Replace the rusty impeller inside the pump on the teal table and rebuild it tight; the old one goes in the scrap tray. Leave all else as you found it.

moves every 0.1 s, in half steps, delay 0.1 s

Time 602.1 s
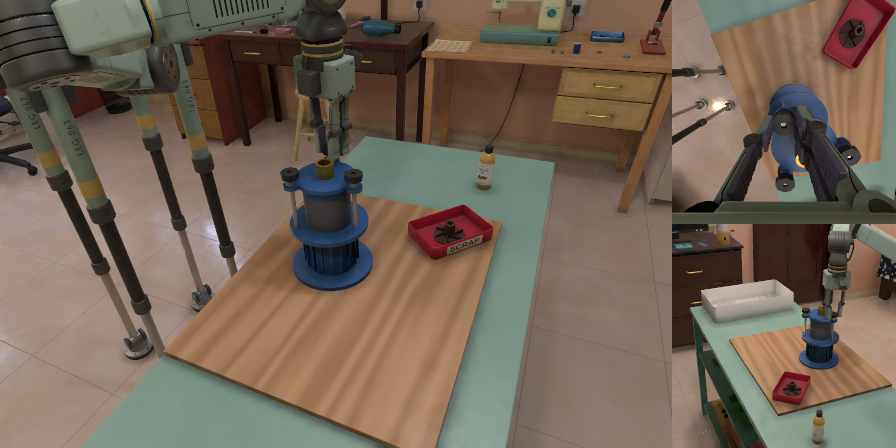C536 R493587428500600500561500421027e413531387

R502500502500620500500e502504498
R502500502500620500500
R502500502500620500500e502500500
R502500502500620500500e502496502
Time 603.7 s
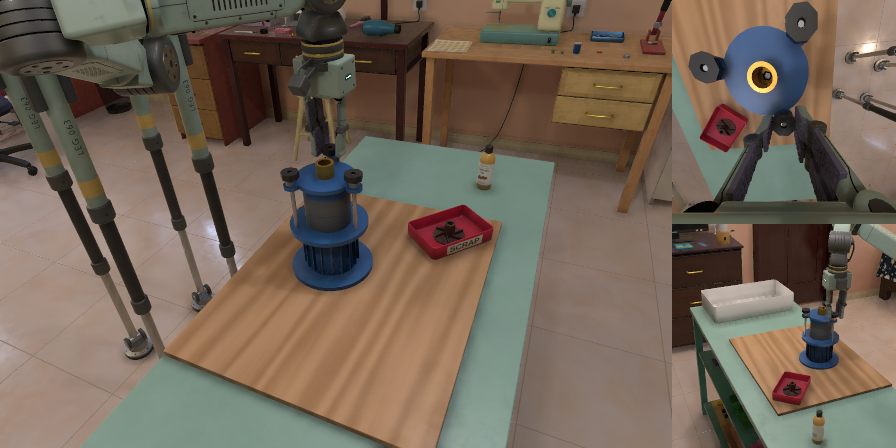C536 R493587428500600500414500551027e412527388

hold
hold
hold
hold
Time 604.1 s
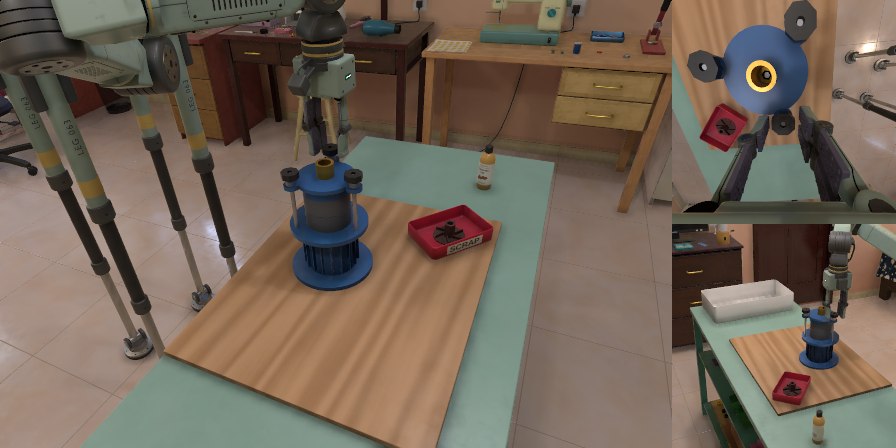C536 R493587429500600500414500551037e412527388

hold
R500500498500476500500
R500500500500434500500
R500500500500404500500
R500500500500394500500e514546486
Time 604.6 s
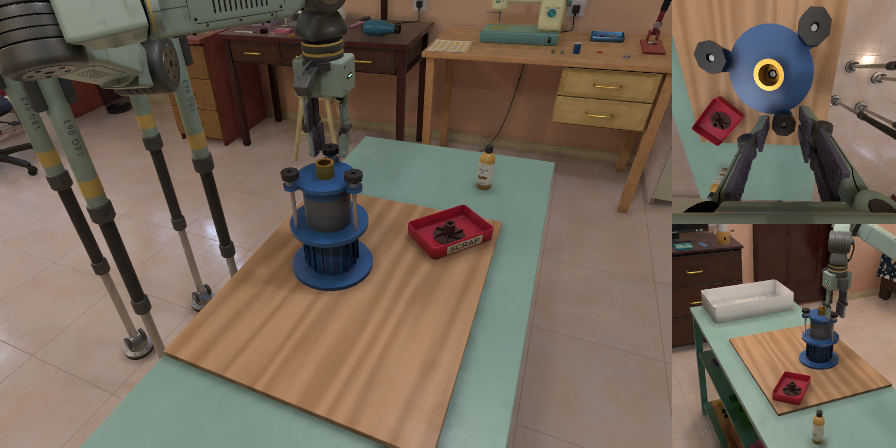C536 R493587428500600500403500523037e413531386

R502500500500392500500
R502500500500392500500
R500500500498392500500
R500500500500392500500e507524495
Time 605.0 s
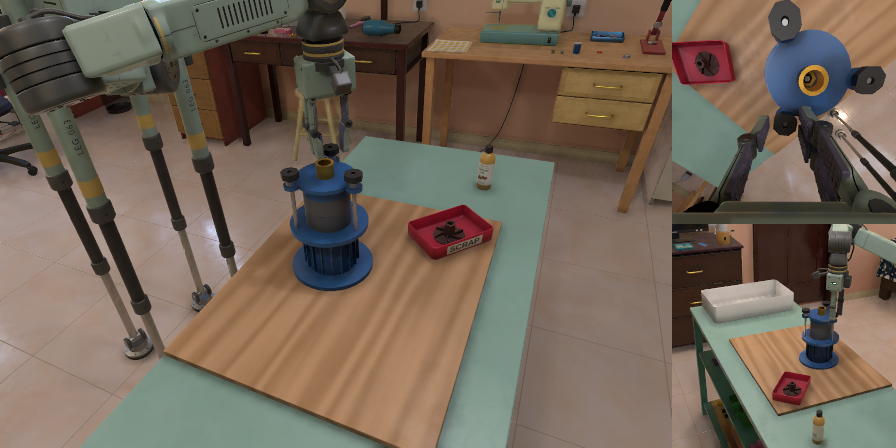C536 R494587428500600500415500447037e416540384

R500500500500392500500e502508498
R500500500500390500500
R500500500500392500500e502494502
R500500500500392500500e500494502
